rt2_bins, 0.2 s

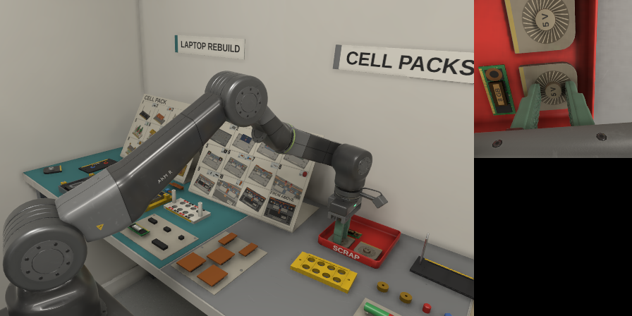R 705 -271 25, 0 0 -100, -100 0 0, 28. Base. Camera -111 -556 553, 72 59 -35, 64 -77 3

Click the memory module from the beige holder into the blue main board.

0 127 128 141 128 128 128 190 128 128 128
